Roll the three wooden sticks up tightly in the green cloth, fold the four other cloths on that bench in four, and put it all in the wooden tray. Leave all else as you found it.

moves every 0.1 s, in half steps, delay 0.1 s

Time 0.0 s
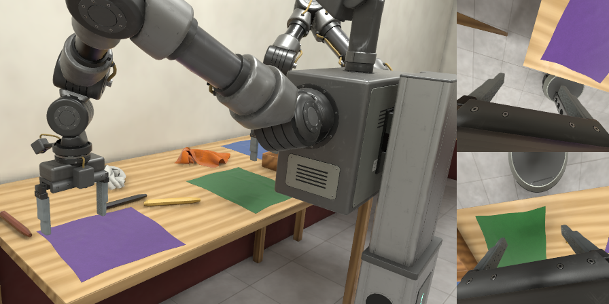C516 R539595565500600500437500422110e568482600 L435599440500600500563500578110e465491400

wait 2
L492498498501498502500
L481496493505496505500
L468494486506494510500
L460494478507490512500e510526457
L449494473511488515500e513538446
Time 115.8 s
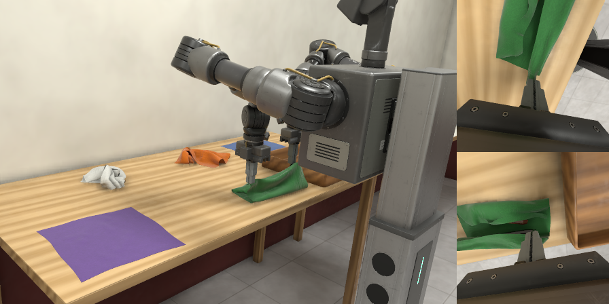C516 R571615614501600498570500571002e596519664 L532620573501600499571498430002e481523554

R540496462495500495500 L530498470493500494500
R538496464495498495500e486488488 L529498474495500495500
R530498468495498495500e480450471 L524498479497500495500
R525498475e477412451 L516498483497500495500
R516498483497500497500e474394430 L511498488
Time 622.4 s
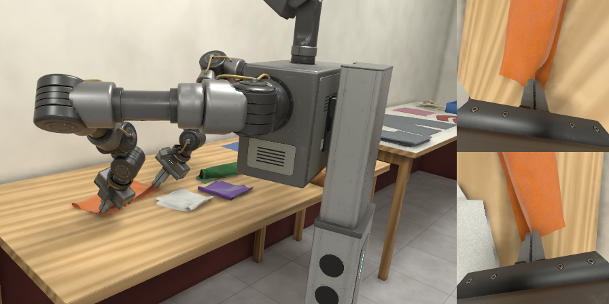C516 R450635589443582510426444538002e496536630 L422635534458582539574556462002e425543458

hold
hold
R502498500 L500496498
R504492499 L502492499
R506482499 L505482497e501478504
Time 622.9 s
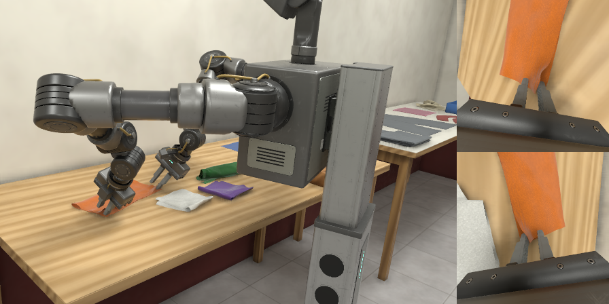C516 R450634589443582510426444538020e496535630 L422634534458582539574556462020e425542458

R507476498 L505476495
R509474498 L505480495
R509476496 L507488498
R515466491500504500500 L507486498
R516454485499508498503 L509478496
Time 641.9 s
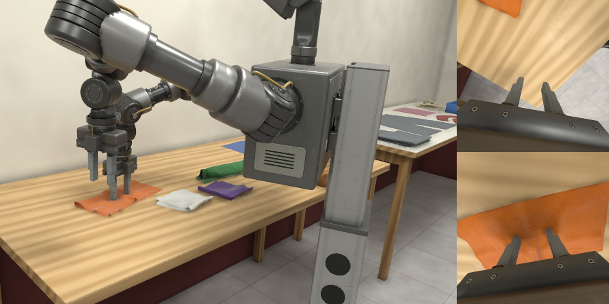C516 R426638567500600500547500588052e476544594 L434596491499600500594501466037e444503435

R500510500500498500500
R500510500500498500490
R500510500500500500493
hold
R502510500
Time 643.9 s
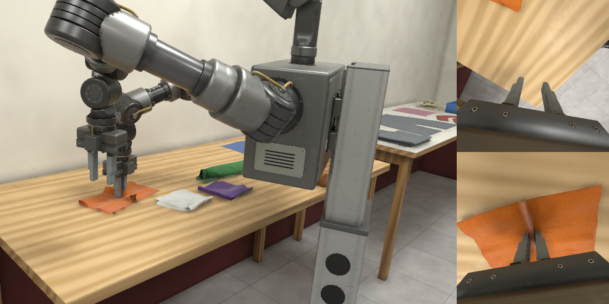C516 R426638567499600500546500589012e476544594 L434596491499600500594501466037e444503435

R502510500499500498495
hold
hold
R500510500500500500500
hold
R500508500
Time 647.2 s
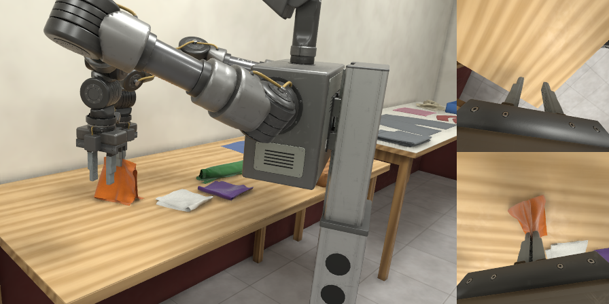C516 R426610567500600500546500589003e478524597 L434596491499600500594501466037e444503435

R502466500
R500468502
R500474502
R500478500
R500486500
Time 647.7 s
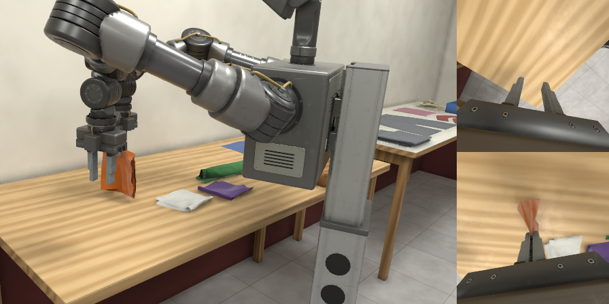C516 R426602567500600500546500589003e479518596 L434596491499600500594501466037e444503435

R500490500
hold
hold
hold
hold
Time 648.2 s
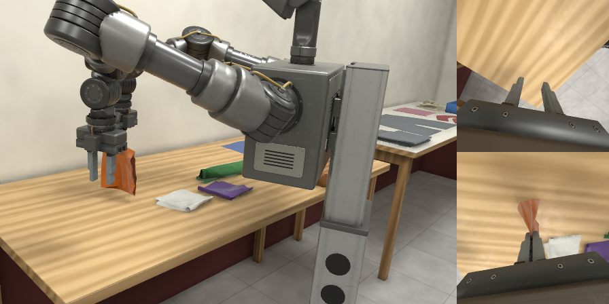C516 R426600567500600500546500589003e480517596 L434596491499600500594501466037e444503435

hold
hold
hold
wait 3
R502502500
R503508503
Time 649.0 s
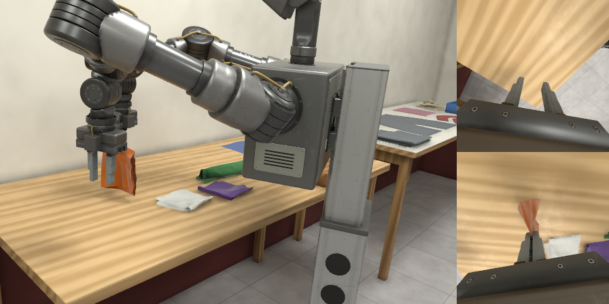C516 R426600567500600500546500589003e480517596 L434596491499600500594501466037e444503435

R504516507498500501500
R507524512495500503500
R510530519493500504500
R511530523491500504500
R514528526488500505500
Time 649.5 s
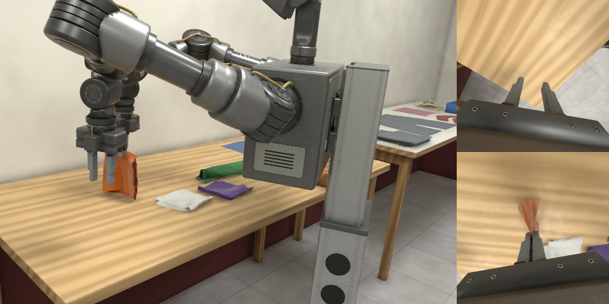C516 R428605569498600497546503589003e480519603 L434596491499600501594501466037e444503435

R516524529488500505500
R517520531488500505500
R517518533488500505500
R519518533488500505500
R517518531488500505500
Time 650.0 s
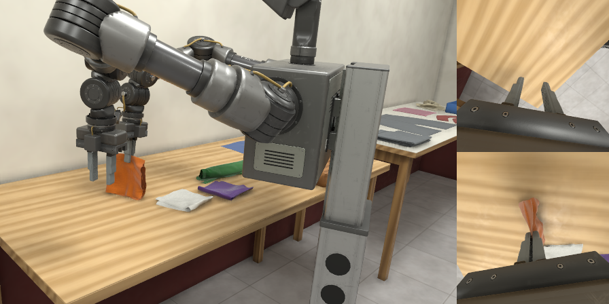C516 R431611577494599488546514588003e484524620 L434596491499600501594501466037e444503435

R519518531490500506500
R517518531490500506500
R515518530491500504500
R514516528493500504500
R513514522495500503500
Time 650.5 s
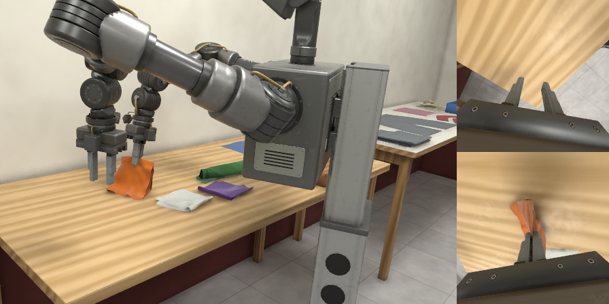C516 R436616585489597478545524586003e491530637 L434596491499600500594501466037e444503435

R510510517495500503500
R507508512
R504506507
hold
hold
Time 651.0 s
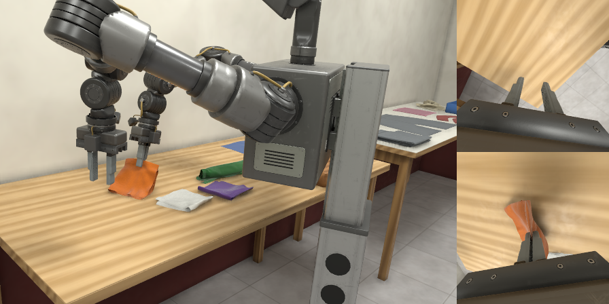C516 R438618589487596476545527585003e493531641 L434596491499600500594501466037e444503435

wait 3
R501500504
R504502507498500501500
R507506514
R512510519495500503500
R514512526493500502500e523506530
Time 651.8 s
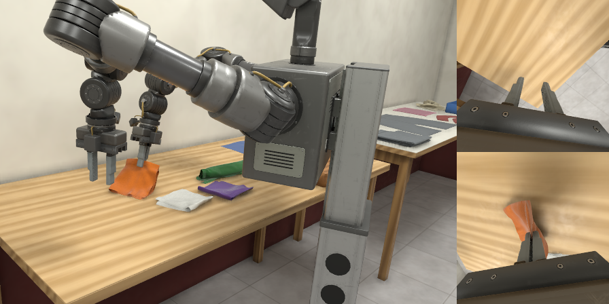C516 R438619590487596475544528585003e495532642 L434596491499600500594501466037e444503435

R516514529493500504500
R514516528493500504500
R514520526491500504500
R514522526491500504500
R515524524490500506500
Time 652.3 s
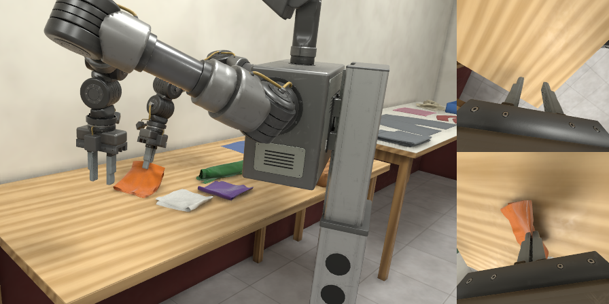C516 R442623597484594469543535583003e501535651 L434596491499600500594501466037e444503435

R513524524490500506500
R513524524490500506500
R513524524490500506500
R513524524490500506500
R511522521491500504500
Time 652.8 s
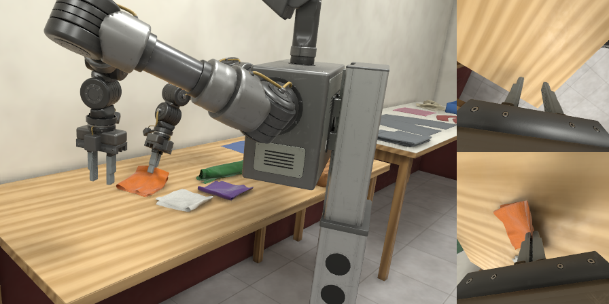C516 R445629603479590461541544580003e509542659 L434596491499600500594501466037e444503435

R510520519491500504500
R510516517493500504500
R507512514495500503500
R506508508496500501500
R503506505
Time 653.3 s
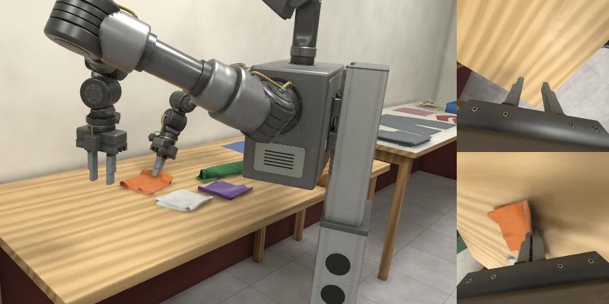C516 R447634608476586455540550577003e515547663 L434596491499600500594501466037e444503435

hold
hold
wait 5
R500498500500500502518
R500496500
R500498500500500500500
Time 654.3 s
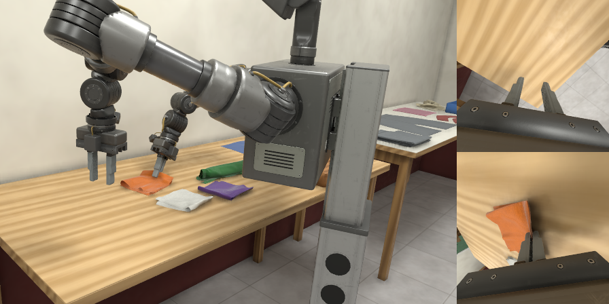C516 R448635608476586454540552576007e516548664 L434596491499600500594501466037e444503435

R500500500
R502498500
R501492502
R503482505
R505474505
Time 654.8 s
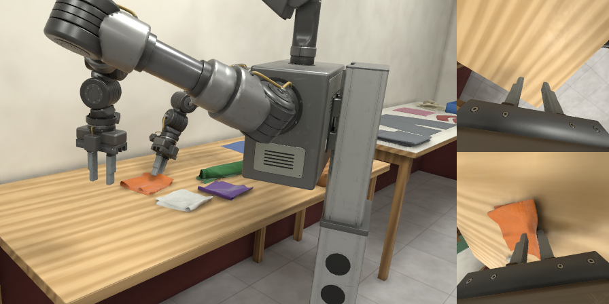C516 R448633609476586454540551576021e516547664 L434596491499600500594501466037e444503435

R504474507 L501498502
R504474507 L502498507
R507462512500502498500 L503498513
R512448517503504497503 L504496519
R518442511506514493500e515452508 L506494524
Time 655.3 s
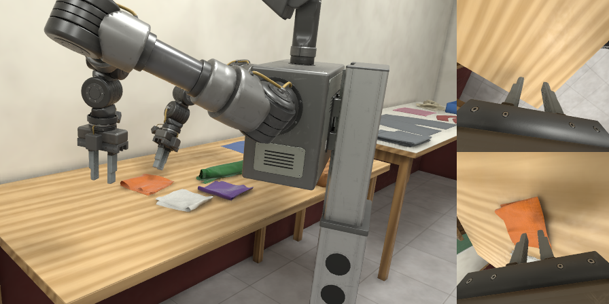C516 R449625611476586455541551576021e519543666 L434595493499600500594501466037e443502436

R520444501509524488505 L508494527
R519454490513532482500 L507494529
R516466485514532483500 L507494529
R514472483514532483500 L505494528
R514474483514532483505 L507494529
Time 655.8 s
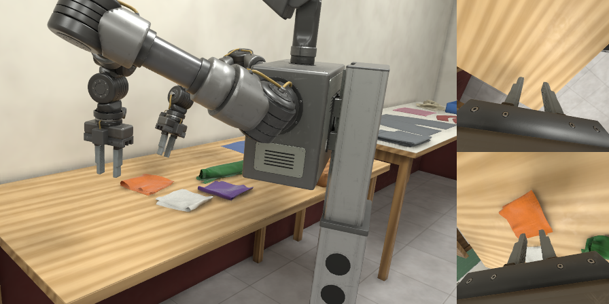C516 R454614610478592469562538568026e519532666 L436594500499600500594501466037e442501442

R514474483513532481500 L507494529
R514474483513532481500 L507494529
R514476483513532482500 L505494528
R514474483514532483505 L507494531
R516474483514532483500 L507492531500502498500
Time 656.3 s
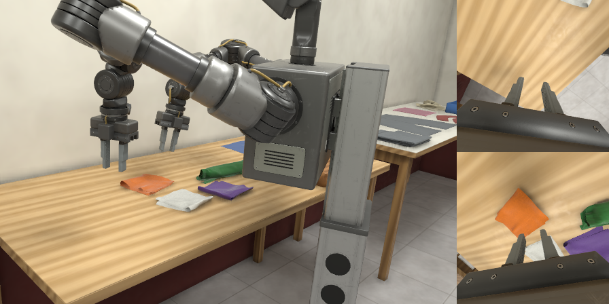C516 R458607606486598485584520551035e511524658 L438592507499600500594501466037e441500449

R516474483513532482500e466452453 L507492529e501488529
R515474481510534484500e471444450 L508494527
R513472481510534486500e477442451 L507494529
R515472481509536488500e483456461 L507494529
R514472483506536491503e490460467 L505492528
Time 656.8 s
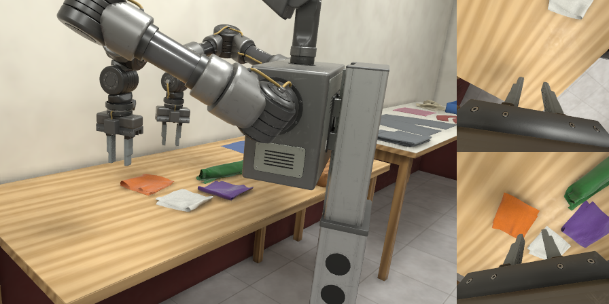C516 R462600601497600498597503522036e503510645 L439591515500600500594500465037e441497458

R513472482503538495500e498462475 L505494528
R511472482500538498500e502468482 L507494529
R511472480500538498500 L507492529
R511472480500538500500 L507492529
R511474482500536500500 L505494528
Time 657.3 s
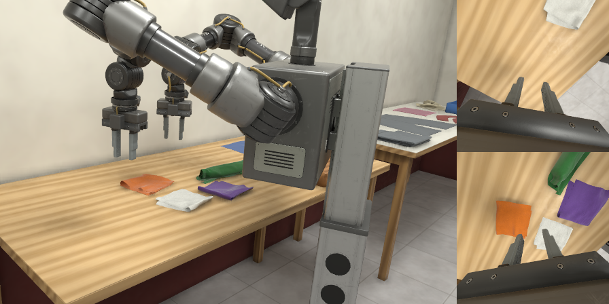C516 R464594597500600500600500492039e502504641 L441589522500600500594500465037e442496463

R510476486498534500500 L504496524
R507480487498528500500e504482493 L505496520
R507486489500522500500e504478491 L504496515
R504490491500514500500e503478486 L503496511
R503494495500508500500e504484491 L502498507
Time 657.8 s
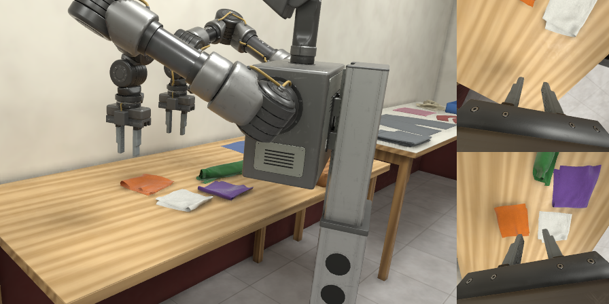C516 R466589594500600500595500468039e503500639 L442588527500600500594500465037e442496469

hold
hold
hold
B500500499
B500500495
B500500490
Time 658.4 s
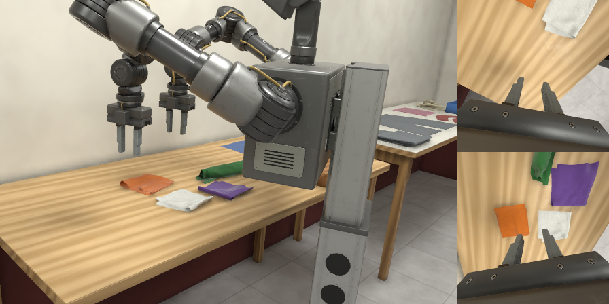C516 R467588593500600500594500465039e505498638 L442588528500600501594500465037e442496470

B500500483
B500500478
R501498502500502500500 B500500472
L500500502 B500500467
B500500462
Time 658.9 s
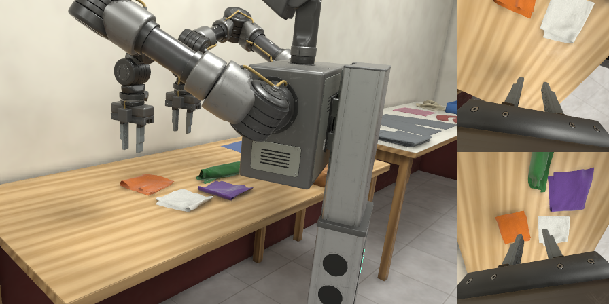C516 R472588600500600500591500459039e512498642 L443588536500600501591500459037e439496478

B500500457
B500500453
R502500500 L502500500 B500500447
B500500443
B500500440
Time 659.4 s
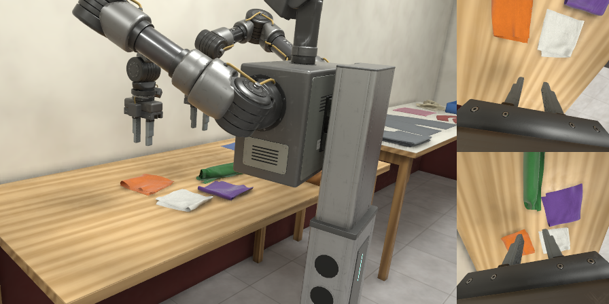C516 R487588614500600500583500444039e534497649 L447588556500600501583500444037e434496500

B500500436
B500500432
L502498500 B500500428
R502500500 B500500426
B500500423
